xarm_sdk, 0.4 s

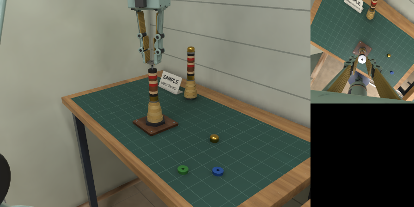R 314 -615 1073, 0 0 -100, -91 -42 0, 32. Camera -501 -74 1343, 75 -50 -42, -57 -82 -4
arm.set_servo_cartesian([314.0, -614.7, 1072.9, -180.0, 0.1, -65.0])
arm.set_gripper_position(155)

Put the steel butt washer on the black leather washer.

arm.set_servo_cartesian([314.5, -614.8, 1069.7, -180.0, 0.1, -65.0])
arm.set_gripper_position(108)
